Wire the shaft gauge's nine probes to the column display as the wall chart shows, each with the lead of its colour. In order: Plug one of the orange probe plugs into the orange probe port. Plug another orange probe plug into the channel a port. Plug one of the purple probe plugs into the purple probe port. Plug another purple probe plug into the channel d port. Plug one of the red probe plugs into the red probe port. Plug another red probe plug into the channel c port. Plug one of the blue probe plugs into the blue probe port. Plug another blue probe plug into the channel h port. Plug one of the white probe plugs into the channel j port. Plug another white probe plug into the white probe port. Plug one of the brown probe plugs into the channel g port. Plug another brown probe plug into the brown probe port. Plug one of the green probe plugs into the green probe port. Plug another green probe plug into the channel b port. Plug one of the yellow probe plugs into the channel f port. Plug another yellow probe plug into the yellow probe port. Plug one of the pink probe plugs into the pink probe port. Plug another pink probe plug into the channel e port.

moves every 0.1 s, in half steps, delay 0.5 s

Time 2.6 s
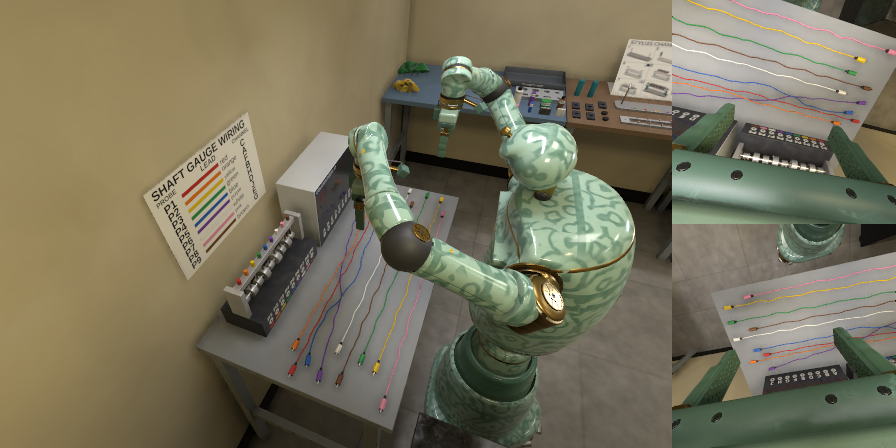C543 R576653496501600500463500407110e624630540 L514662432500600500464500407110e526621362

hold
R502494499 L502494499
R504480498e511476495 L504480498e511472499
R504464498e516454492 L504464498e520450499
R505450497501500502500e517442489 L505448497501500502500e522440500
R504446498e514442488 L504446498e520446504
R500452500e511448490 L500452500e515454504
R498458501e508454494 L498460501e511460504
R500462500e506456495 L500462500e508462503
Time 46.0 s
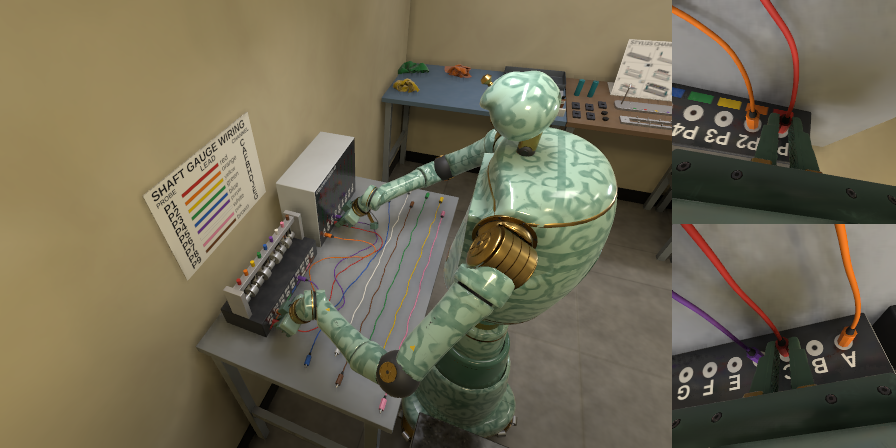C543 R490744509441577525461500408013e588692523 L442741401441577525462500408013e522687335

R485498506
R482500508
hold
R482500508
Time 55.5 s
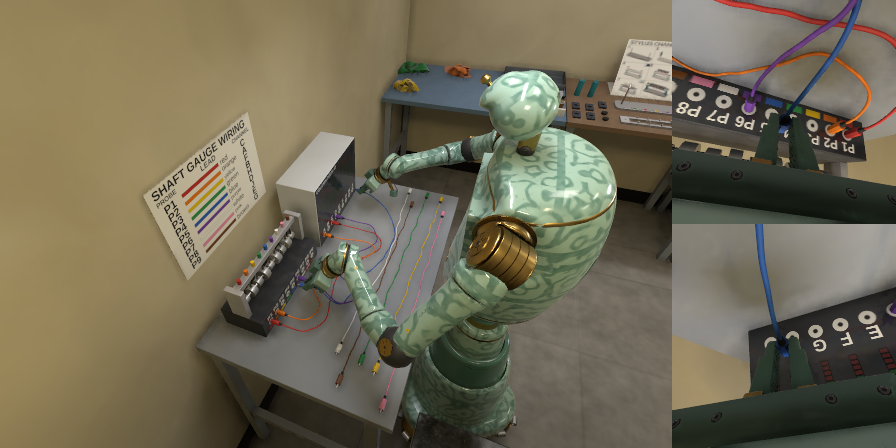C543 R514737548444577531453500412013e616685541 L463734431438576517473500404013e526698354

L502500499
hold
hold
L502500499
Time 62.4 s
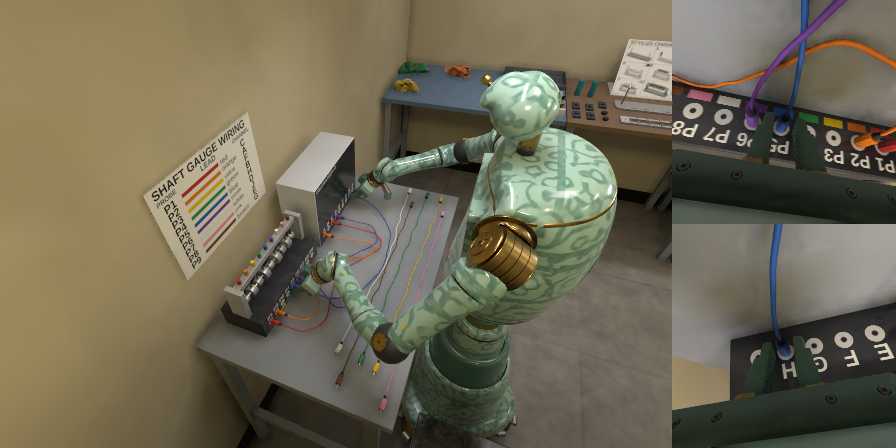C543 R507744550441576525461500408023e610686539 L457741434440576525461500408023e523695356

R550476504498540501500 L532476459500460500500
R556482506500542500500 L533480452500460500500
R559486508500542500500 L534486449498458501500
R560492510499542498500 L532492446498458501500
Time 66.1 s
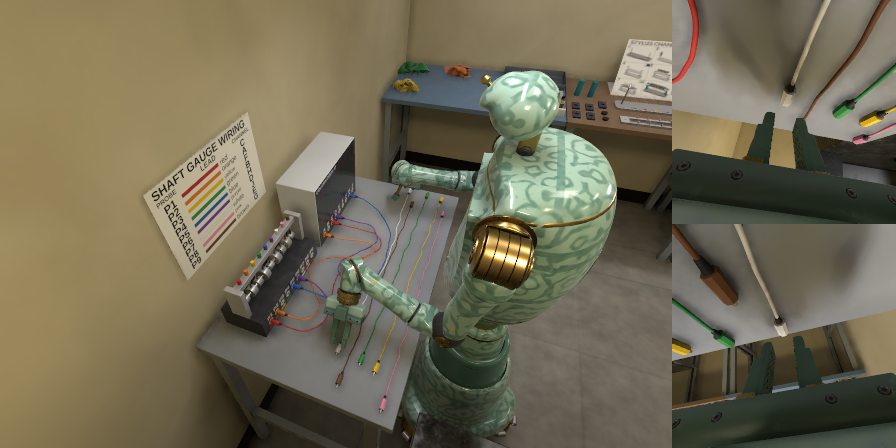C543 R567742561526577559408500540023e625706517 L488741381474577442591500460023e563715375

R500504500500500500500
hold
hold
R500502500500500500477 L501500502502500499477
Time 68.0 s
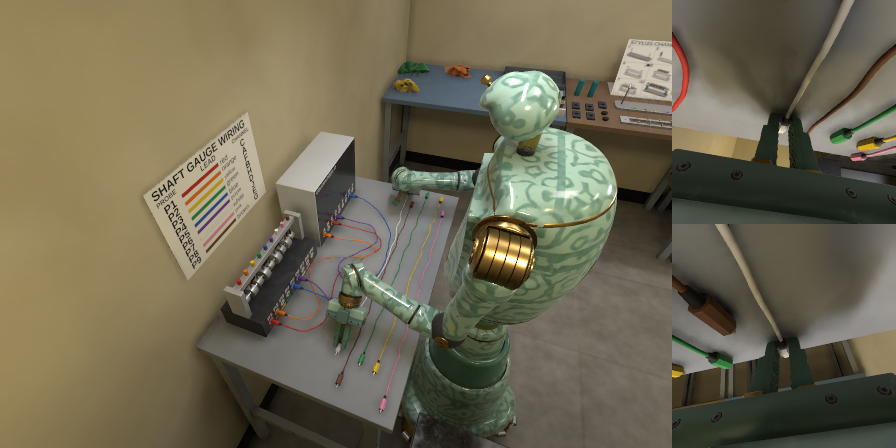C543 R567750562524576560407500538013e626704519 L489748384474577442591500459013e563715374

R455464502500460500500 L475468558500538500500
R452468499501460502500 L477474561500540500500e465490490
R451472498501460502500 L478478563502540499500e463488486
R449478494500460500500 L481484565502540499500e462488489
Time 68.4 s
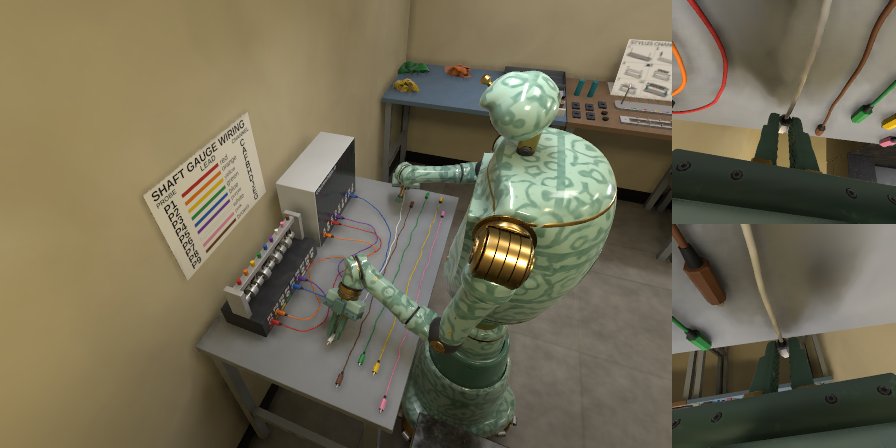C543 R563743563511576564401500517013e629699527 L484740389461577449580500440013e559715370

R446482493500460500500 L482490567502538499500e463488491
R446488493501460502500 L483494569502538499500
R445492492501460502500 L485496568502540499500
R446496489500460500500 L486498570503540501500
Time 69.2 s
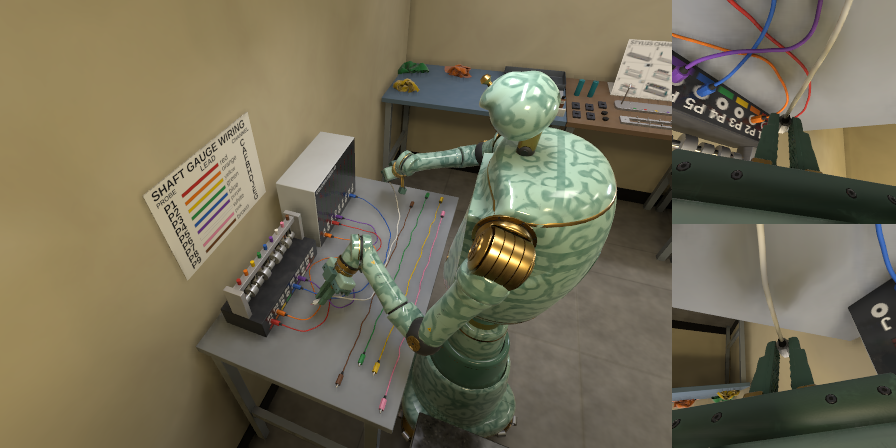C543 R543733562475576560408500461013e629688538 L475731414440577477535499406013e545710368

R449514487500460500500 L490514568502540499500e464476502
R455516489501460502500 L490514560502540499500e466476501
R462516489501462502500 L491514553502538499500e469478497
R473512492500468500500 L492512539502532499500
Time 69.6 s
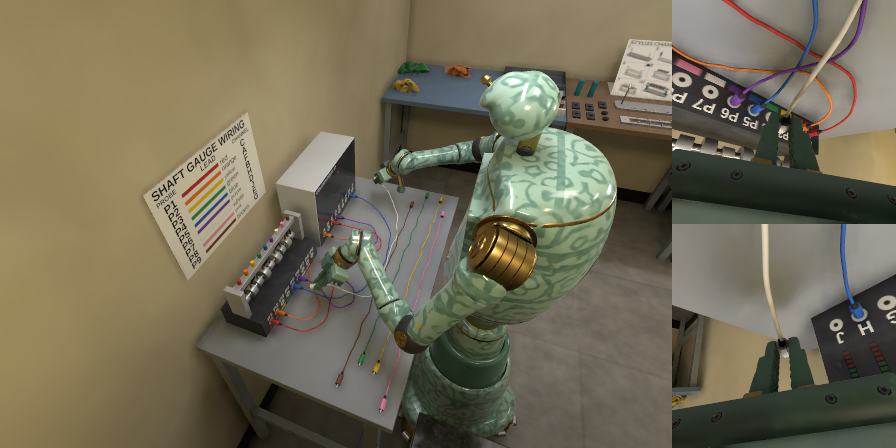C543 R531733560459576550423500436013e626685540 L472731429436577495508499400013e537706367

R481508495500474500500 L494510526502526499500
R491504496 L499504514502516499500
R497502499500494500500
hold
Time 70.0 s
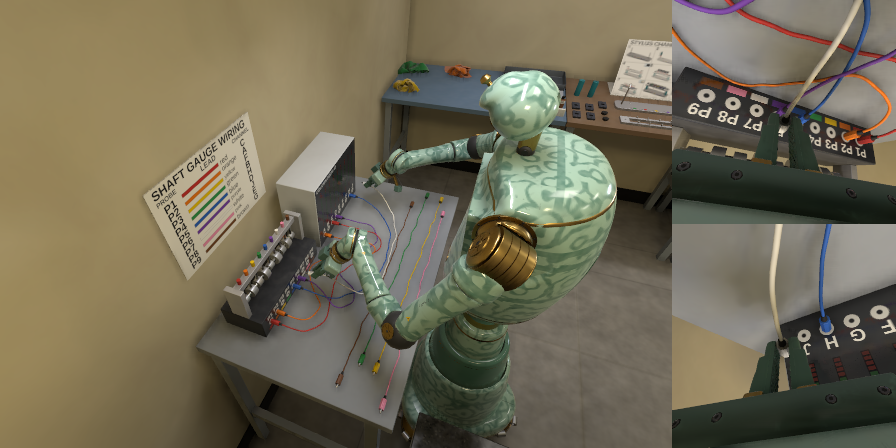C543 R521736558447576536444500417013e622683542 L470734443437577513479499402013e529702368

hold
hold
hold
hold
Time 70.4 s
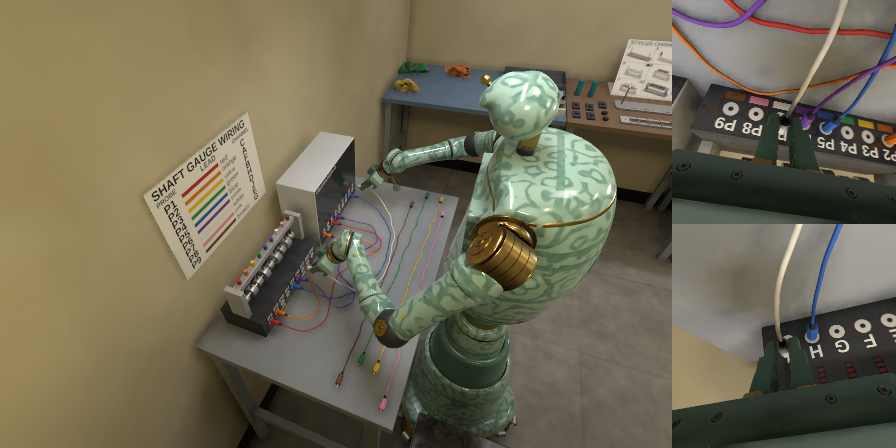C543 R516738557441576526460501408013e620682543 L468736449441577524462500408013e525699367

L502500499
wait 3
R496518500 L496516500
R489536501 L491534500
R488532502 L490530503501500502500
R490514503 L490514503
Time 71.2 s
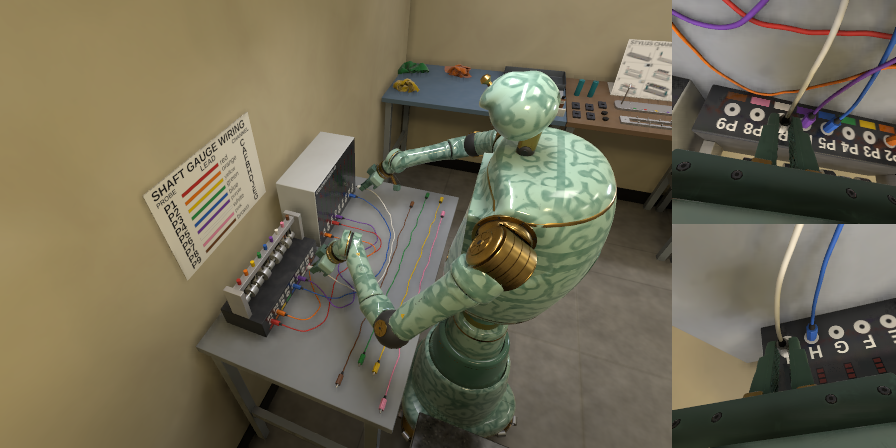C543 R516738557441576526461500408013e620682543 L469736449441577525461500408013e525699367

R490502506 L487504505
R483500507 L483500507
R474498510 L476498511
R471500514 L470498512
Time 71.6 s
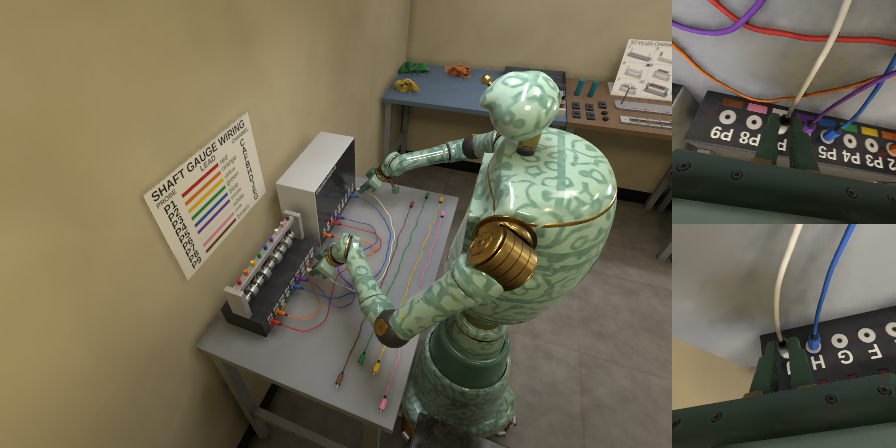C543 R515743557441576525461500408013e619683542 L467740449441577525461500408013e525699367

R475500512 L472500511
hold
hold
R497500502 L495498503
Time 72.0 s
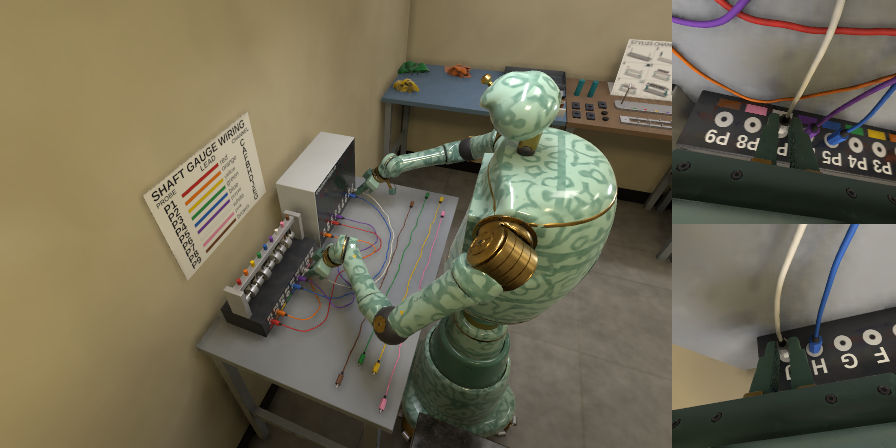C543 R512744558441576525461500408013e615685541 L465741450441577525461500408013e525698369

R505498497 L503498498
R505498497 L507498496
R505498497
hold
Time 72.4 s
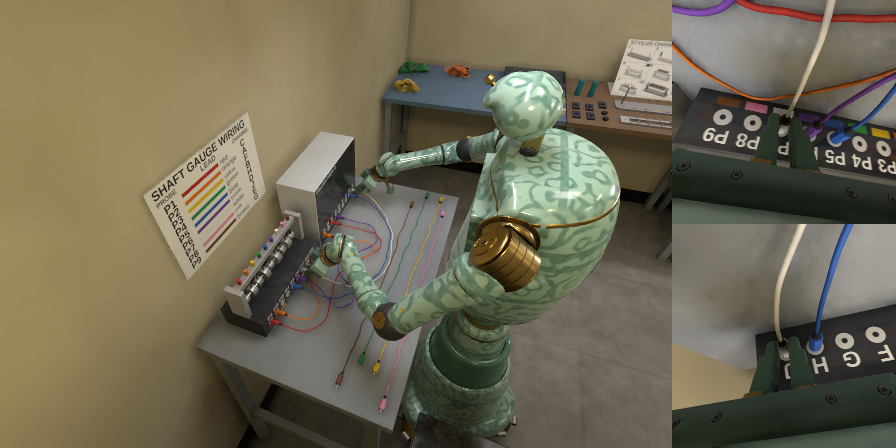C543 R511744559442577525461501408013e612685540 L463741451442578524461500408013e524697371

hold
R503498498500500500514 L505496497500500500515
R503498498500500500510 L505496497500500500510
hold
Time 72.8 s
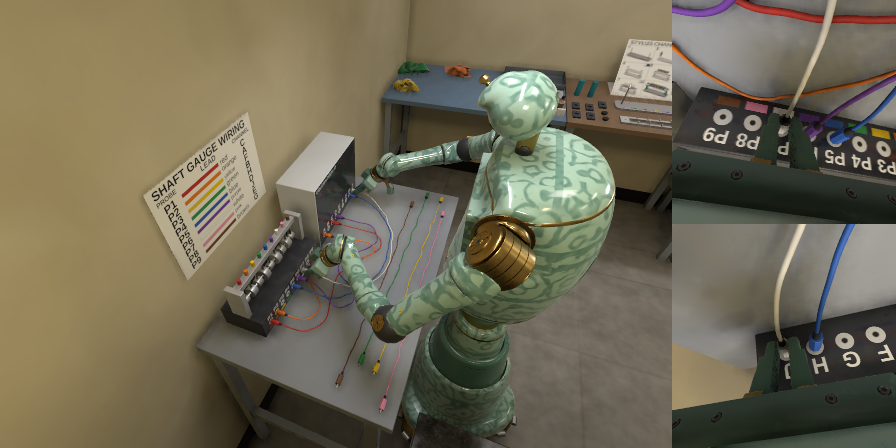C543 R511744559441576526461501408013e614685541 L463741451441577525461500408013e524698370

R502498499 L500500500
R505490497 L503492498
R513474495 L511474496e495496491
R523464492499508498500 L523462483500492500500
R528466489497524499500 L530458467500476500500
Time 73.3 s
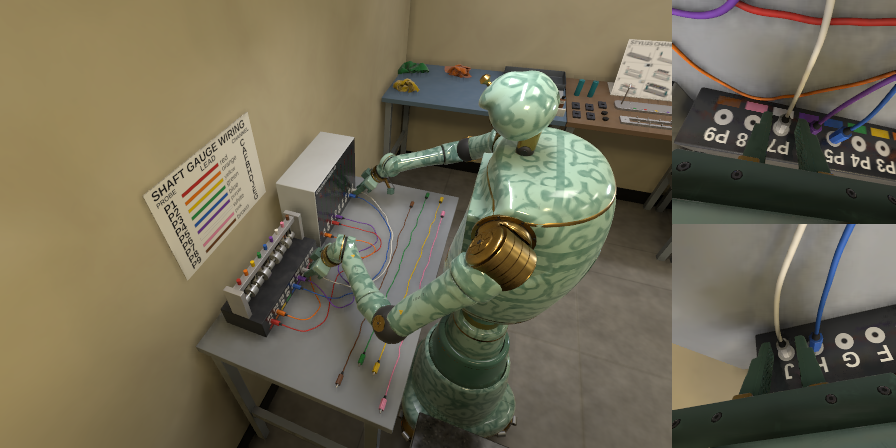C543 R511744558440576526461500408023e614685540 L464741451441576525461500408023e525698369

R536474487498536501500 L534464447500464500500
R542476486500540500500 L534470429498458501500
R549478484500542500500e516512491 L531478416498458501500
R552484482500542500500 L528486411498458501500
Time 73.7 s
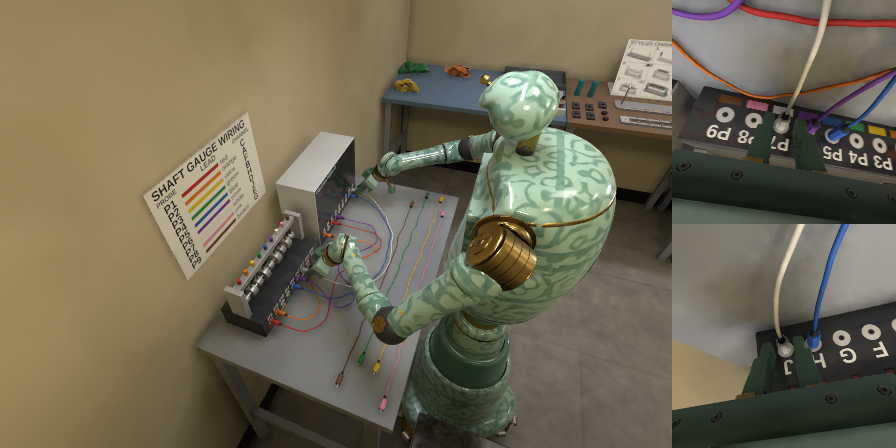C543 R512742558441576526461501408023e616684541 L465739450441577525461500408023e524698368

R554490482500542500500 L525492408498458501500e547526481
R554494482500542500500 L525494408498458501500e548524483
R554496482499542498500 L522496408497458499500e550522486
R557498482499542498500 L522500408499458498500e553522489
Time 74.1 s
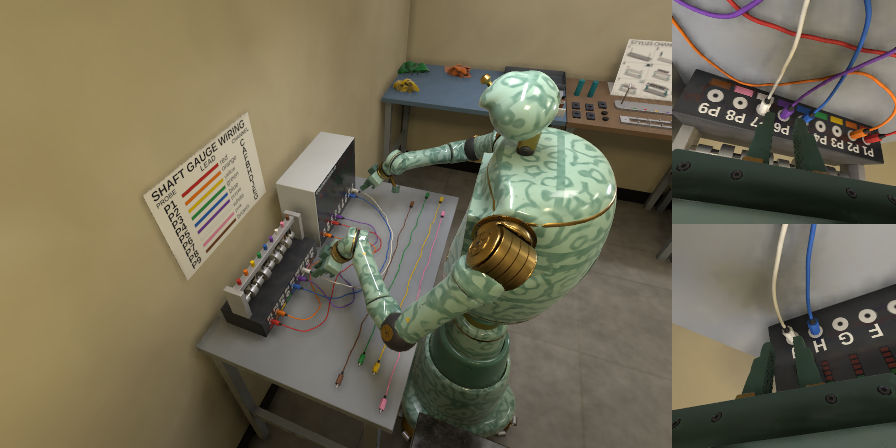C543 R521735555449577539439500420023e621686540 L472731438436576510485500401023e533704365

R556500481499542498500 L522502408498458501500e553520489
R556504481500542500500 L522504408498458501500e551516490
R556506481500542500500 L521506406498458501500e548514492
R557508480499542498500 L521508406497458499500e546512493
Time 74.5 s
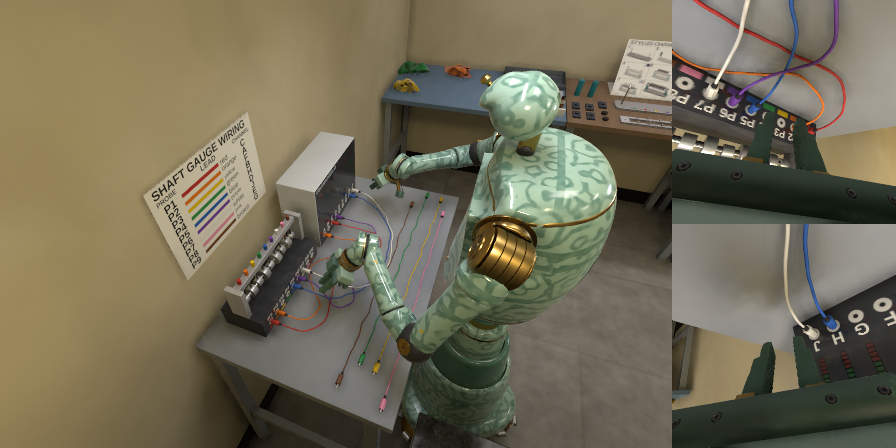C543 R530733551460576551421499439023e624689538 L477729422436576494510501401023e540708361

R557508480501542497500 L521510406497458499500e544510494
R557512480501542497500 L519512407498458501500e540506494
R557516480499542498500 L520516409498458501500e537506493
R556518481499542498500 L520516409498458501500e533504493
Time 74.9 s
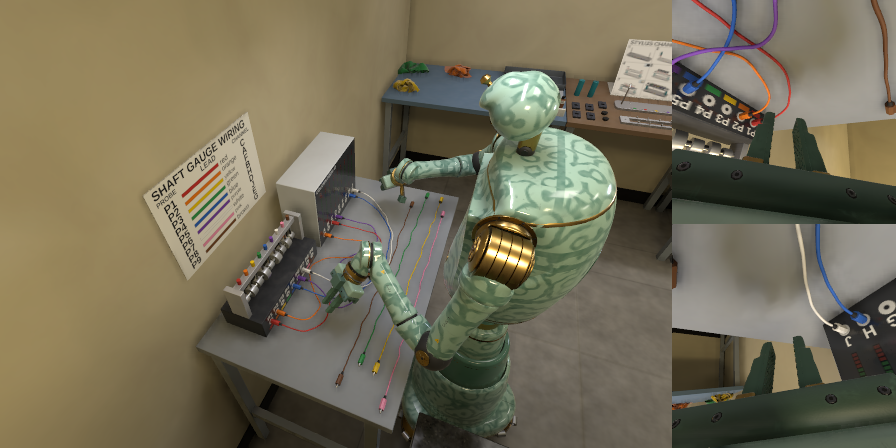C543 R541732548476577560407499464023e625696531 L481729403440577476538501408023e551712358

R553522480502542499500e499542407 L518522410500458500500e528504493
R551528481502542499500e494538398 L518528412500458500500e524502494
R543530483501540497500e484530406 L515532428497462499500e516502500
R528528489501536497500e473518423 L511532450497464499500e508502514
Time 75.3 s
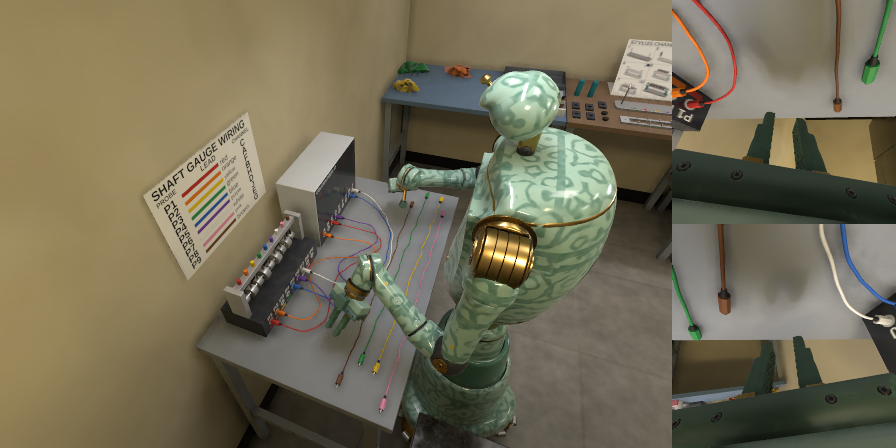C543 R553734543494577564400499492023e627704519 L485731384450577460563501423023e560714356

R514522492499528498500e473512447 L507524476500474500500
Re484504475 L502510492500486500500
hold
hold
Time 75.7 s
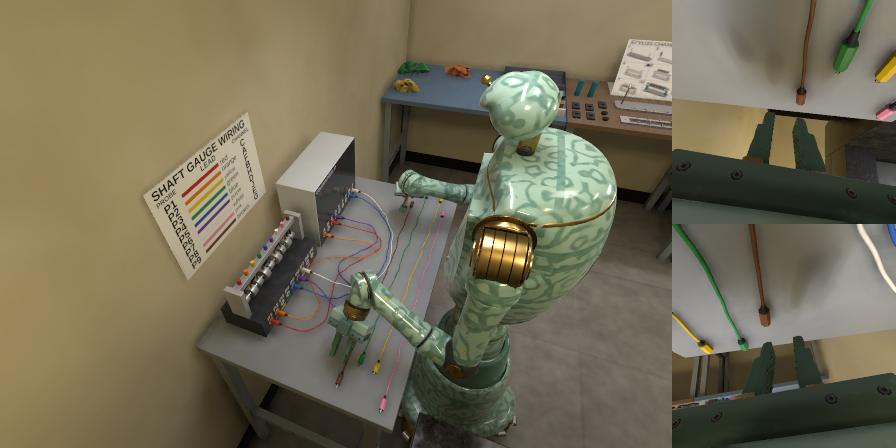C543 R563738540512577563402499521023e627712502 L489736366464577447583501444023e566714354

hold
R500516509e506500506 L499516507
R500532516500498500500e509500511 L496532514
R501538513e509498511 L497538511
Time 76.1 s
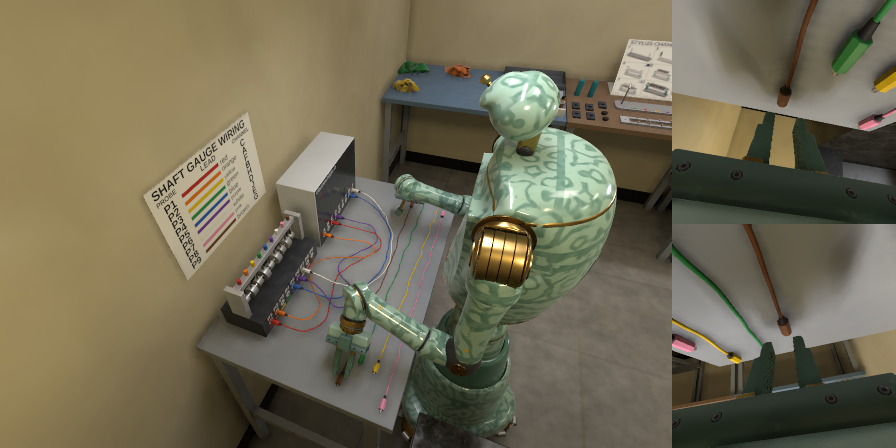C543 R567742538525577559408500539023e623715490 L490741359475577441592500461023e567715357

R500532504 L500532504
R500520500 L502522499
R499510498 L500512500
R500504500 L500504500
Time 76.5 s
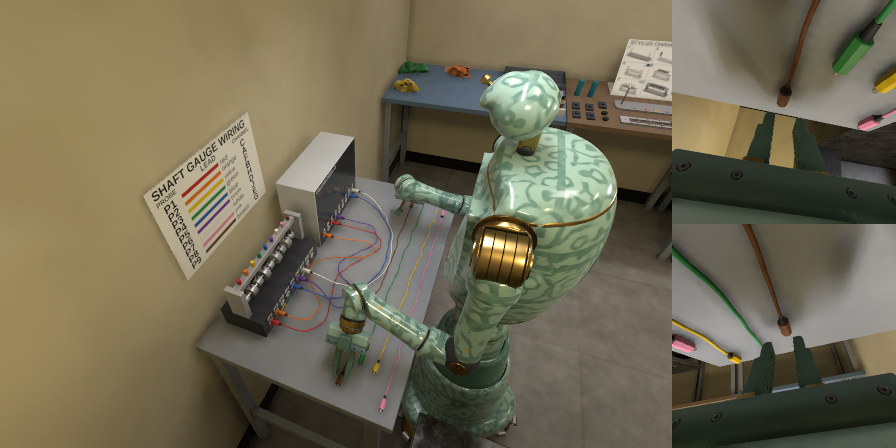C543 R567743539525577559408500539023e623715491 L490742359475577441592500461023e567715357

hold
hold
R500504500500500500477 L500502500500500500477
hold
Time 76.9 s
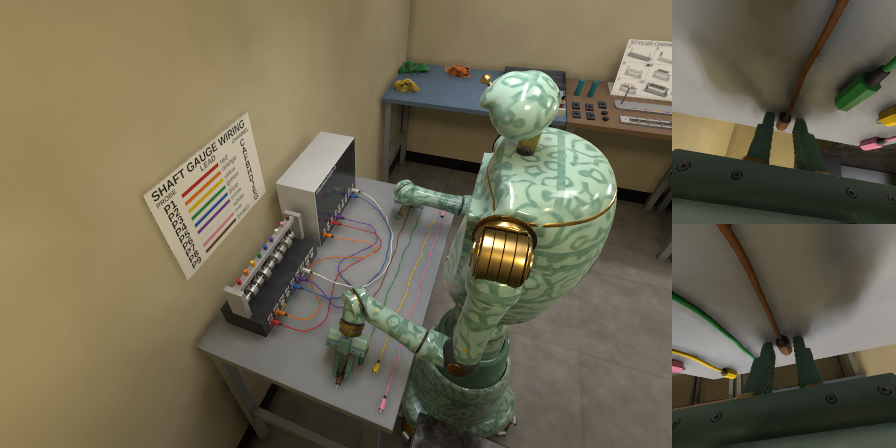C543 R567750540525577559408500538023e624715493 L490749361475576440592500461023e566714356

hold
hold
hold
hold
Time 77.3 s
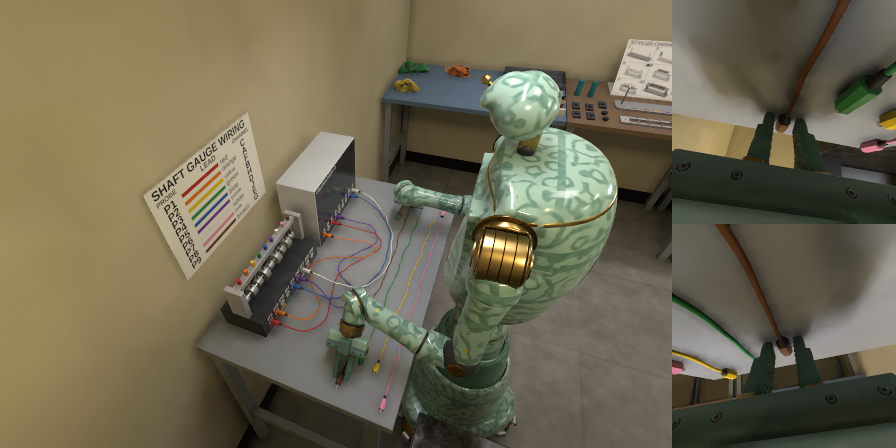C543 R567750540525576559408500538021e624715493 L490749361475576441592500461023e566714355

R491496505499492503500 L488488507501506497500
R482488508499484503500 L475472516501514497500
R473476513501474502500 L462454530500524500500
R466466512500468500500 L455448543501534502500e463492491
R461460512500462500500 L452446561500540500500e455492497
R457460513500460500500e506482556 L453450576500540500500e453492510
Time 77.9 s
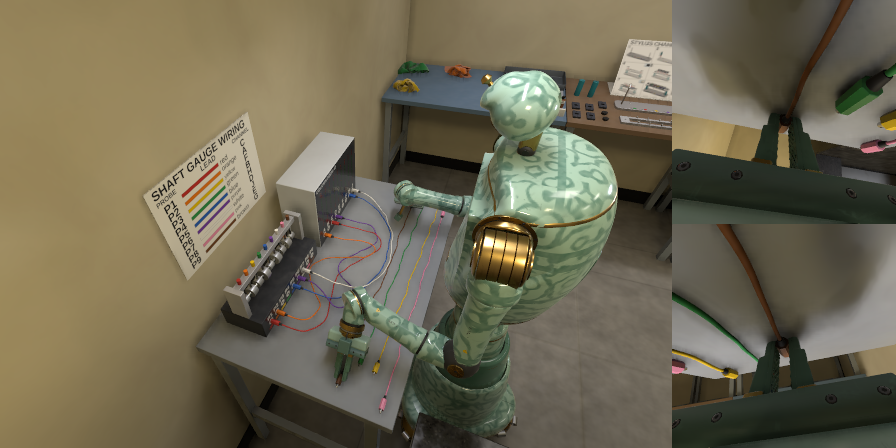C543 R567750540525576559408501539013e624715492 L490749361475576441592501461013e566714355

R452462513501460502500 L461458590500538500500e456492520
R449466512501460502500 L469466597501540502500
R448468509500460500500 L477476599502540499500
R447470507500462500500 L484484603502540499500
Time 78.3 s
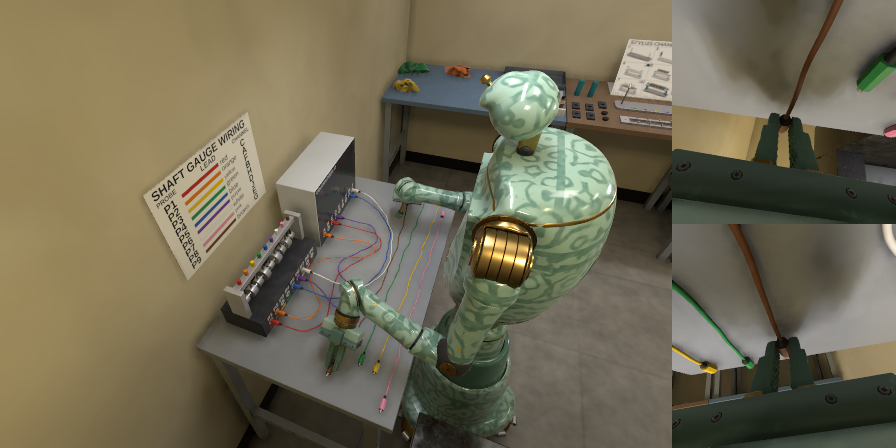C543 R562746542515577563403500523013e625713498 L483741367466577446585500447013e560714355

R443474504500462500500 L490492606502540499500e466488521
R442478503501460502500 L493496607503540501500e464486518
R441484501499460503500 L498498607503540501500e465486519
R439488497498460501500 L500502607502540499500e465486524
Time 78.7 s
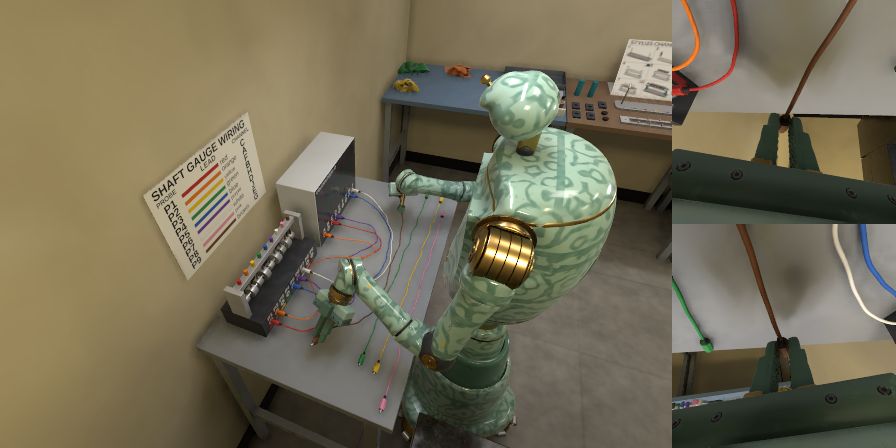C543 R552738545496576565400500494013e626710509 L474732384451576457566500425013e551712359

R438494496500460500500 L503506608500540500500e466484526
R439500493501460502500 L505508607502540499500e468482525
R440506490499460503500 L509510607502540499500e469482526
R441510489498460501500 L511512606502540499500
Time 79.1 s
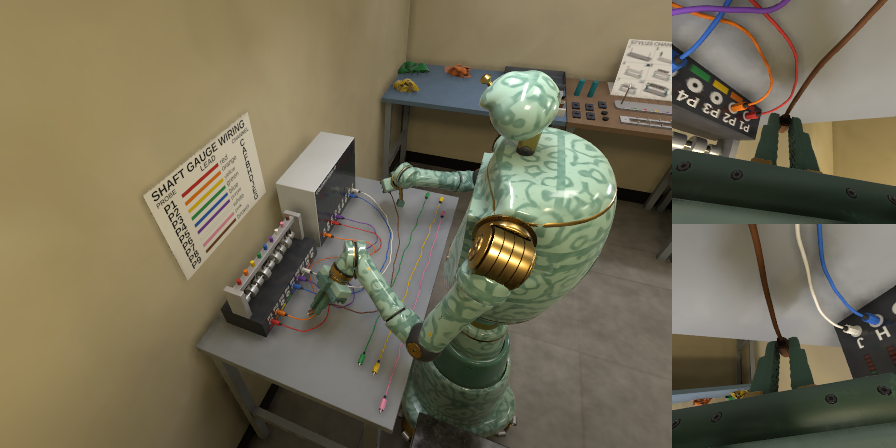C543 R541733546479576561406501467013e623704519 L472730406442576472542500409013e544710364

R442514486500460500500 L512514608502540499500
R446516484501460502500 L513514605502542499500
R452518483501460502500 L514514595503542501500e472476524
R460518486499460503500 L513514582504540500500e473476517
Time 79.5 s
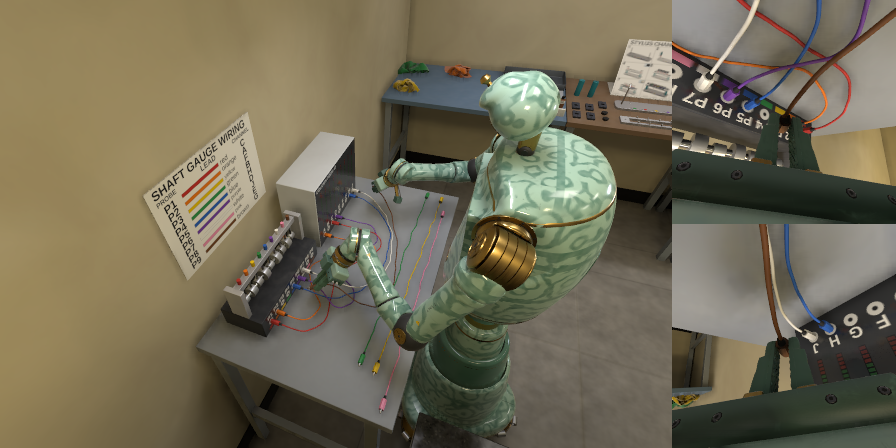C543 R528732545463576553419501442013e620699527 L472730428436576489515499401013e537706370

R468514488498466501500 L510512563503534498500e477482513
R479510491500474500500 L508508544502526499500e483488507
R490506494500486500500 L505504522502516499500
L501500506
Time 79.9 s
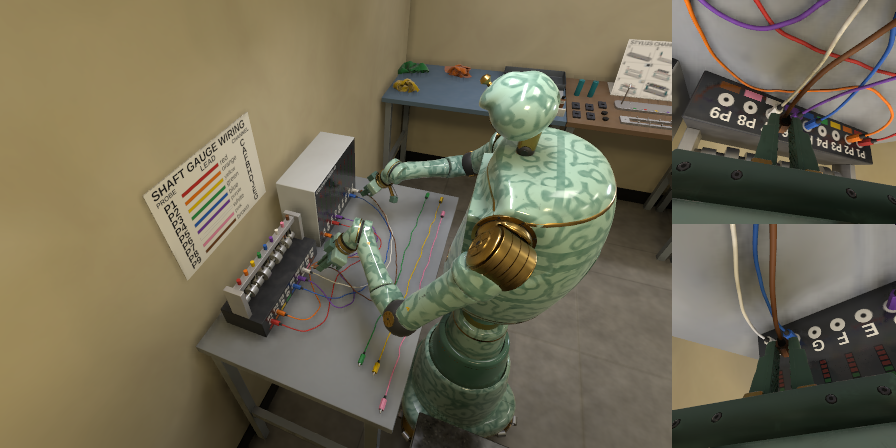C543 R516735542450576540438501421013e616695532 L474733451436576508487499401013e531702378

hold
hold
R494518501 L495518503
R488532502 L490534503
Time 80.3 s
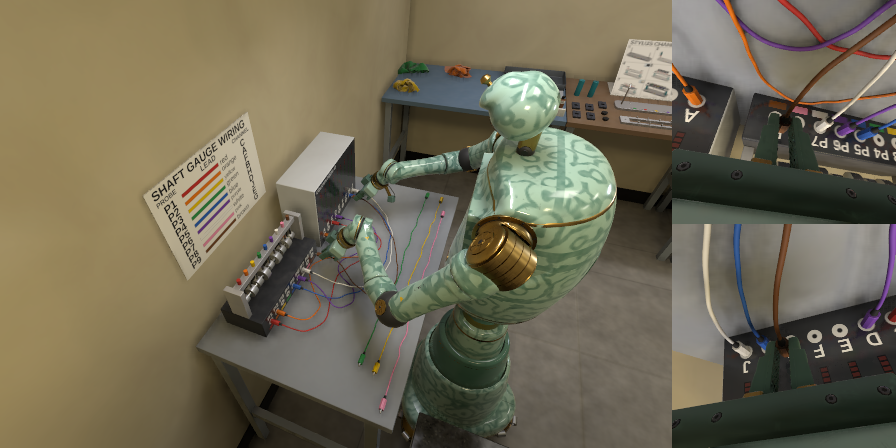C543 R510739540441576527459500409013e614692535 L476736464439576523463499407013e527699381

R488528502 L489530504
R489514501 L490514503
R489504504 L487502505
R482500508 L482500508
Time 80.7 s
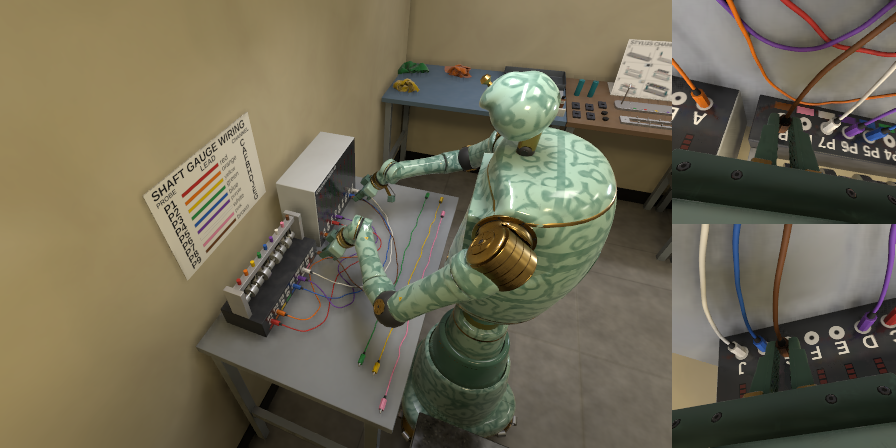C543 R509739540440576526461500408013e613692534 L476736465440576526461500408013e526698381

R475498512 L475500512
R472498511 L473500513
R475498509 L476500511
hold
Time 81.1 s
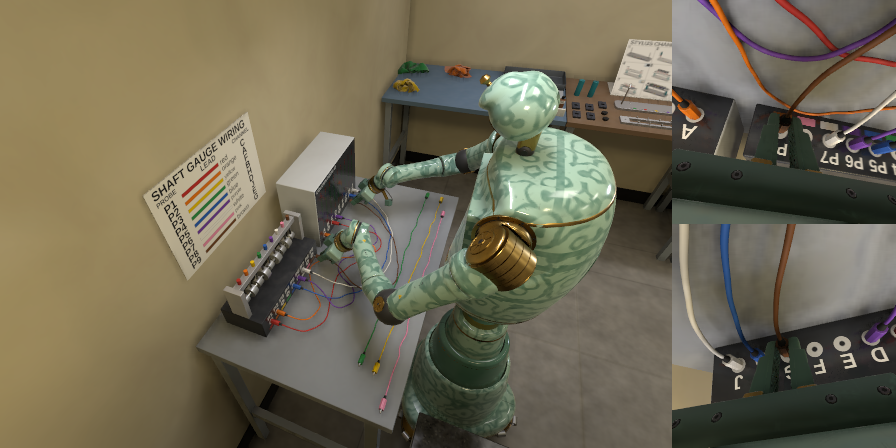C543 R506744540440576525461500408013e610693533 L474741466440576525461500408013e526697382

hold
R497498502 L497500502
R503498498 L506500499
R505498497 L508498498
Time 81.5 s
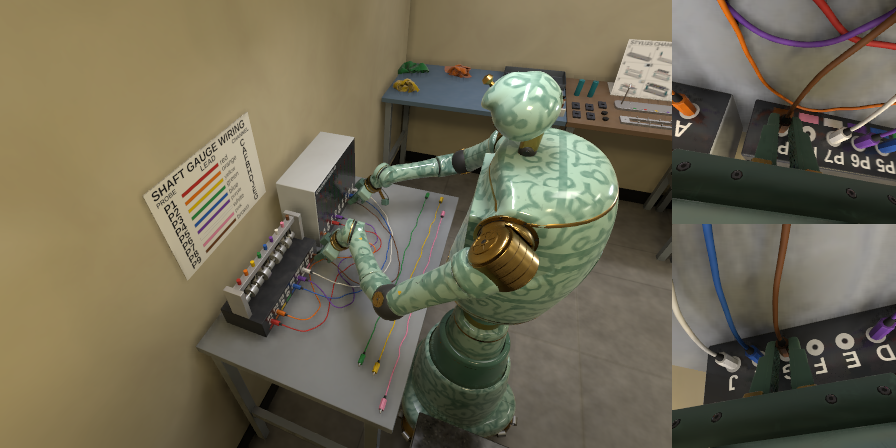C543 R503744542441577526460500408013e607693532 L470741468441577525461500408013e525696385

hold
L506498499
hold
R503498498500498500514 L506498499500500500515
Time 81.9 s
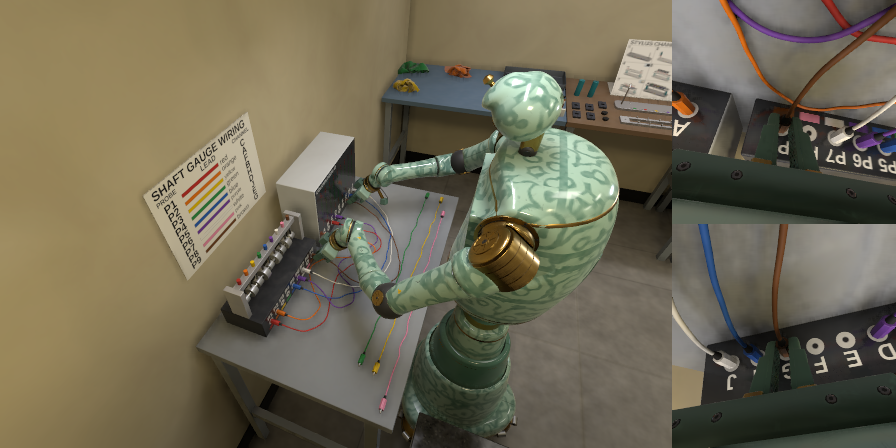C543 R503744542441577525461500408013e607693532 L470741468441577525461500408013e525696385

R503498498500498500510 L508498498500500500510
R503498498500500500500
hold
R502496499 L499498498
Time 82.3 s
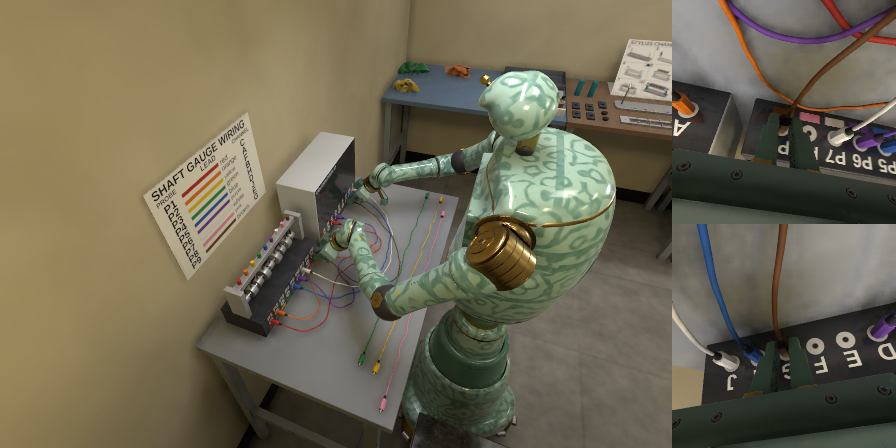C543 R503744542441576526461500408013e608693532 L470741468440576525461500408013e525696384

R508482498 L507484496
R519468494500502500500 L517468490500498500500
R534462490500516500500 L529460475500484500500e513512490
R547464494500532500500 L536460457500468500500e527522494
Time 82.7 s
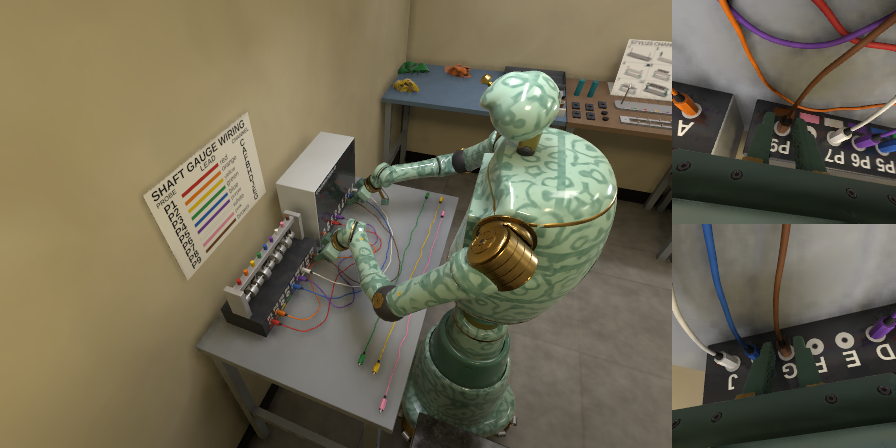C543 R503744542441576525461500408023e608693532 L471741467440576526461500408023e525697384

R557468500500540500500e528512493 L540466436500460500500
R568474503500542500500 L539474421498458501500
R575480507500542500500 L537482411498458501500
R578486509499542498500 L536488409498458501500
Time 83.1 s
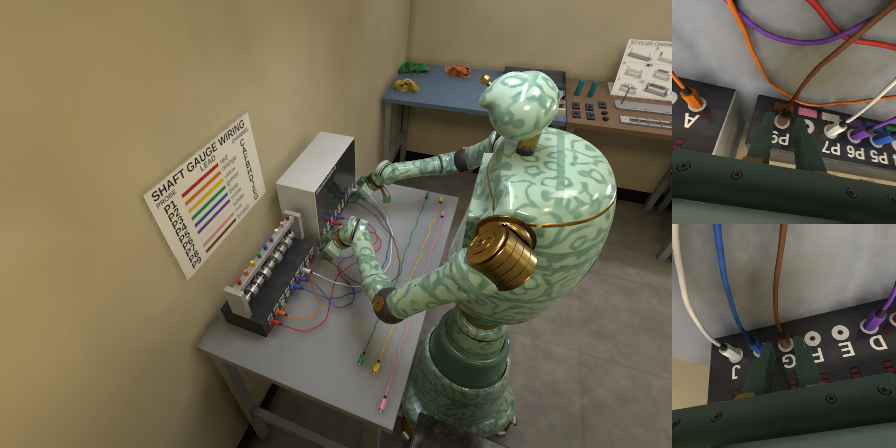C543 R506740541441576526459500409023e610692533 L473737466440576525462500407023e526697383

R579490511499542498500 L533492406497458499500
R579494511500542500500 L533496406497458499500e564528483
R580498513500542500500 L533498406498458501500
R581498514501542497500e534518474 L532500405498458501500
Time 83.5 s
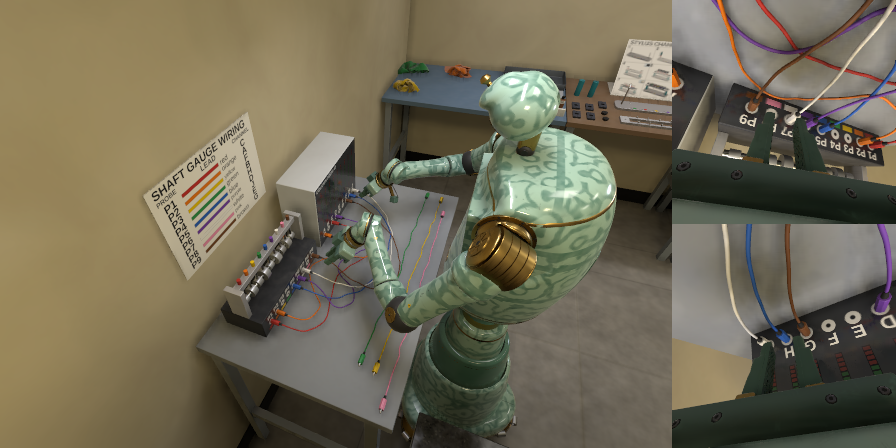C543 R518733541450576541436500423023e616694532 L482731452436576508488500401023e534704380

R581502514501542497500e530518472 L530502406498458501500
R581504514502542499500 L530504406498458501500
R581506514500542500500 L530506406498458501500
R581508514499542498500 L529508404497458499500
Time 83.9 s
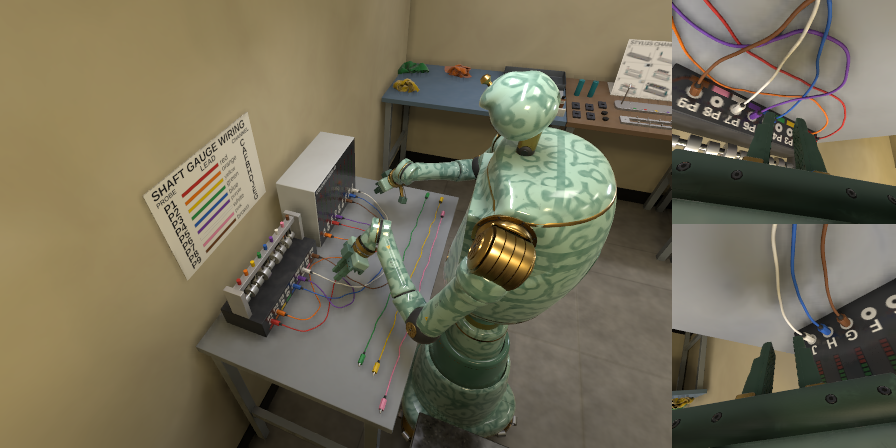C543 R537731543466576555415499448023e626699527 L489729431437576487520500402023e550712374

R581510514499542498500 L530510406497458499500e551506485
R581512514501542497500 L530512406498458501500
R578516514502544499500e522518458 L528516407498458501500
R578520514502544499500e521516459 L528518407500458500500
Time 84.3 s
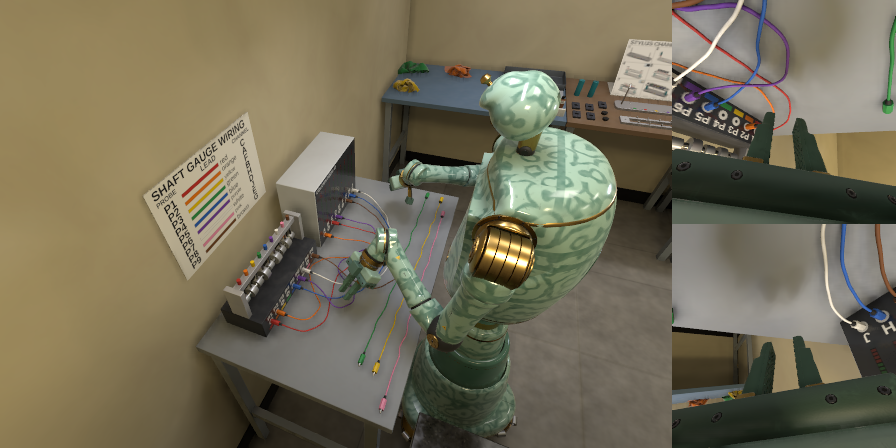C543 R551732546481576562404499471023e632702522 L494730414442576472544501410023e560714372

R577526515499542498500e519514460 L527524409500460500500
R571530513499540498500e514512460 L526528415498460501500
R552532508499538498500e497514463 L520532436497462499500
R531530503499534498500e482516467 L514530463499468498500
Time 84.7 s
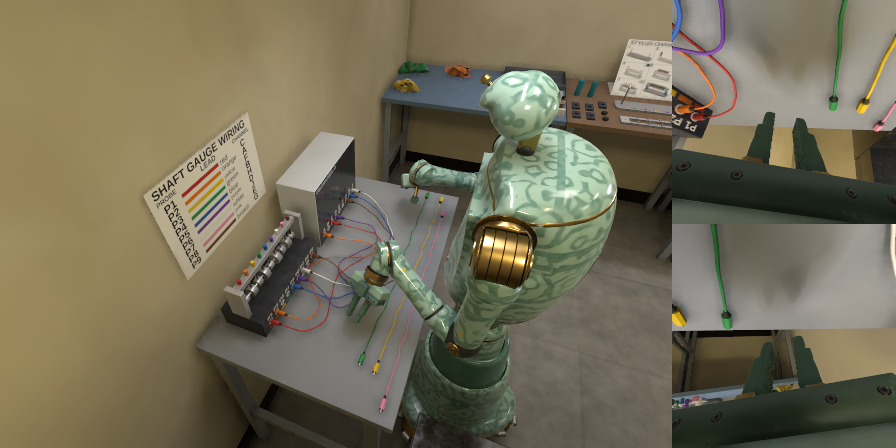C543 R567733549499577564400500499023e638706513 L500732395453576456568500427023e571716368

R512520500500520500500 L507520484500480500500
R503506501502508499500
hold
hold
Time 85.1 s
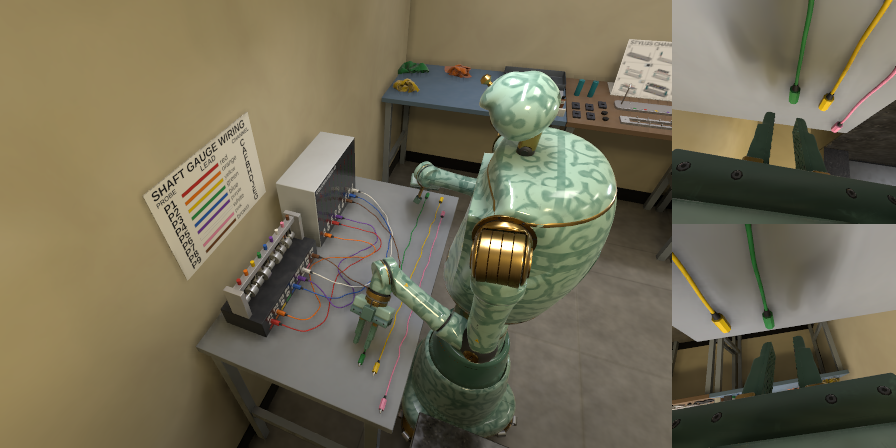C543 R583740552520577561405500531023e642709504 L506739375469577444588500452023e580716365

R501516502 L496516505
R502532503500498500500 L492532511
R504536503 L494536510
R501530502 L498530505500500500500
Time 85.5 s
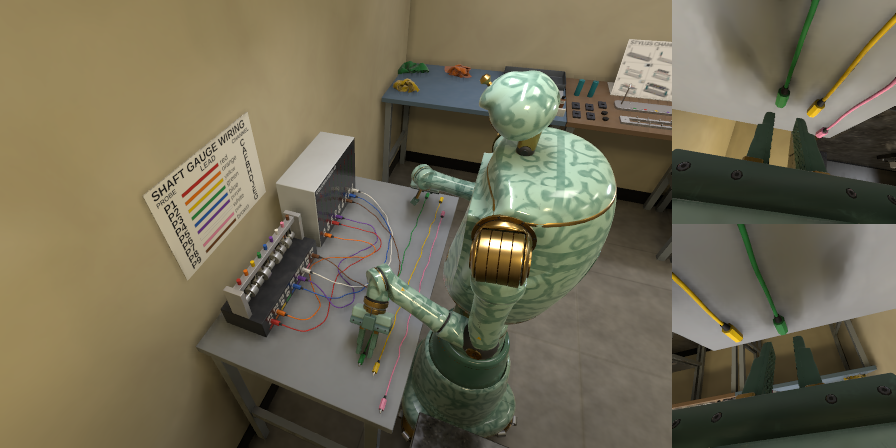C543 R584742552526576559408500540023e640711501 L507741373474577441592500460023e581716367

R500520500 L500520500
R500512500 L502512499
hold
hold
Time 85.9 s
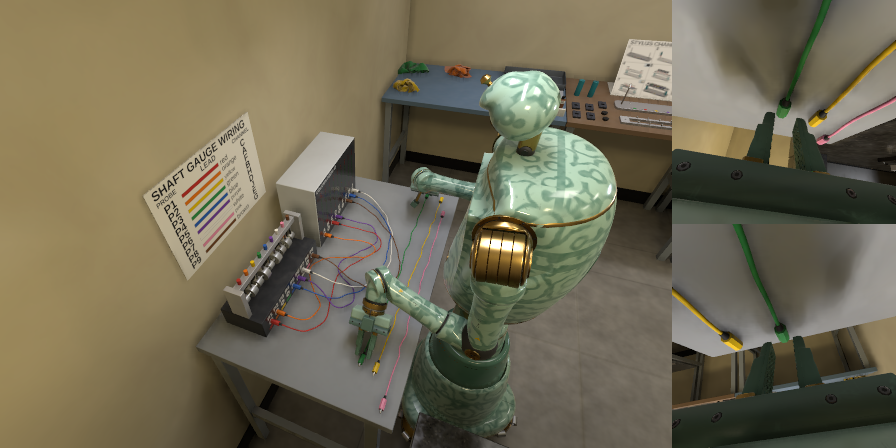C543 R585746553526576559408500540023e641710502 L506746375474577441592500460023e580716367

R499500498
R499500498498500501477 L500502500500500500477
hold
L502502499
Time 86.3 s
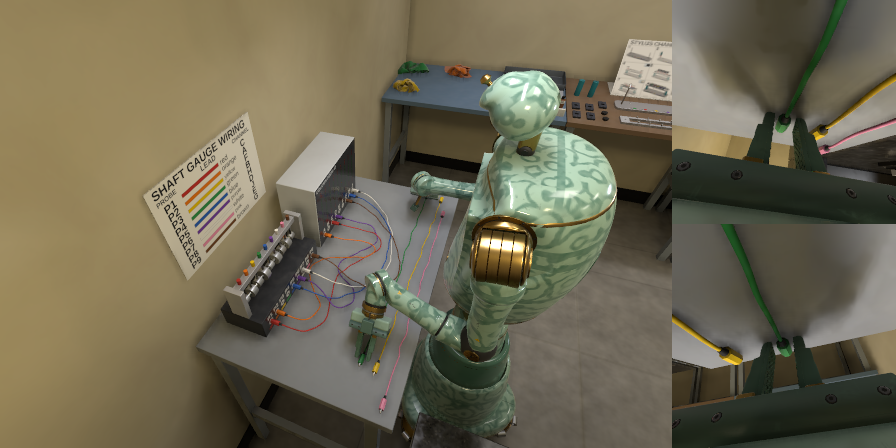C543 R585750553526576559408500539023e641709504 L506749375474576441592500460023e579716366

hold
hold
hold
R487488505500494500500e497496515 L493494504501506497500
R469474510500486500500 L483484507501514497500
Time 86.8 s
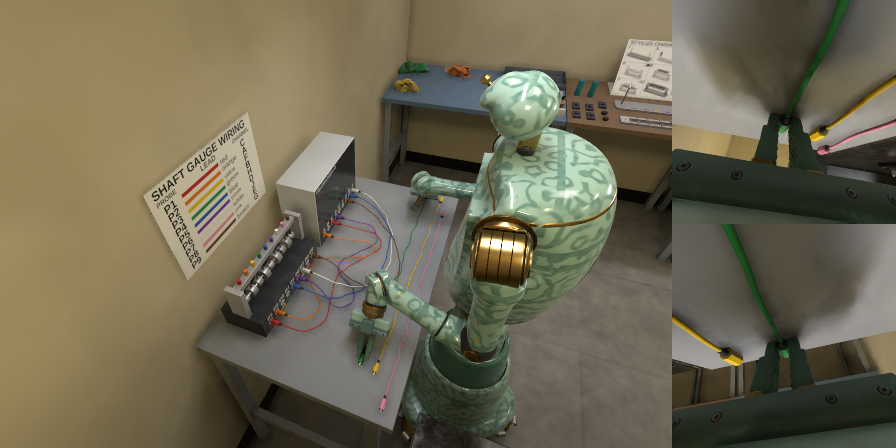C543 R585750553525577559408500539013e641709503 L506749375474576441592501460013e579716365

R448458513500474500500 L468474513500524500500
R432450510501466502500 L460468518500534500500
R417448503501462502500e468488541 L454462524500538500500
R407450492500460500500e458488539 L451460527500540500500
R402458481500460500500 L449464531500540500500
R401466470500460500500 L448466534502538499500
